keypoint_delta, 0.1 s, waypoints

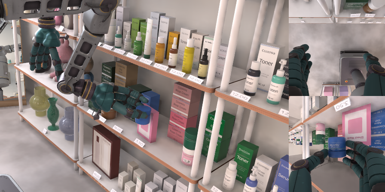R 32 602 1288, 93 35 12, -13 0 99, 65, tips 0 -47 232, 37 44 235, 0 47 235, -37 36 233. L -466 545 1571, 0 100 -1, 69 -1 -73, 202, tips 0 120 232, 37 -117 235, 0 -117 235, -37 -117 235. Camera 798, 3 38 92, 100 -8 0

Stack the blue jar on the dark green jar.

R561466456498498505507499476t500513496i500491498m500488498r500500500 L501499500499502501499499501i500500500m500500500r500500500
